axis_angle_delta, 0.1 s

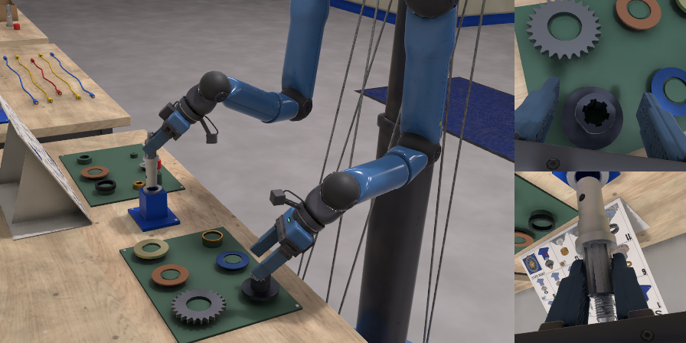R 543 -195 193, 61 -36 -71, 51 86 0, 26. L 477 236 85, 62 -32 -72, -46 -89 0, 78. Base. Camera 1062 1208 782, -46 -79 -40, -87 49 3

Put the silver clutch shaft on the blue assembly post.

right position: 0.0 0.3 -0.2; rotation: -0.24 -0.84 0.48 0.4; gripper: 0.0
left position: 0.0 0.0 0.0
base: 0.0 0.0 0.0
